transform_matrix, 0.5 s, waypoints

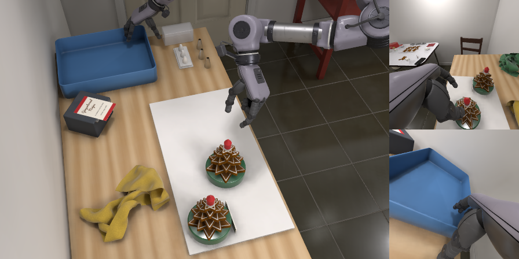R 621 41 52, 0 0 -100, 100 0 0, 96, tips 15 -12 123, 26 105 124, 5 106 125, -16 106 122, -40 102 103. L 341 613 233, 40 22 -89, 61 -79 8, 29, tips 14 -16 125, 23 -77 126, 5 -43 74, -11 -40 66, -27 -38 59. Base. Camera 486 1317 1062, -3 -62 -78, -100 5 -1
right matrix: 0.000 1.000 -0.001 0.621 1.000 0.000 0.000 0.041 0.000 -0.001 -1.000 0.052; gripper: 0.096; thumb: 0.015 -0.012 0.123; index: 0.026 0.105 0.124; middle: 0.005 0.106 0.125; ring: -0.016 0.106 0.122; little: -0.040 0.102 0.103
left matrix: 0.684 0.612 0.398 0.341 0.575 -0.787 0.222 0.613 0.449 0.077 -0.890 0.233; gripper: 0.029; thumb: 0.014 -0.016 0.125; index: 0.023 -0.077 0.126; middle: 0.005 -0.043 0.074; ring: -0.011 -0.040 0.066; little: -0.027 -0.038 0.059
base: 0.000 0.000 0.000

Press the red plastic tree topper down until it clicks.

right matrix: 0.000 1.000 0.000 0.621 1.000 0.000 0.000 0.041 0.000 0.000 -1.000 0.052
left matrix: 0.686 0.612 0.394 0.338 0.577 -0.787 0.218 0.590 0.443 0.078 -0.893 0.250; gripper: 0.032; thumb: 0.015 -0.015 0.125; index: 0.023 -0.078 0.126; middle: 0.005 -0.043 0.073; ring: -0.011 -0.040 0.065
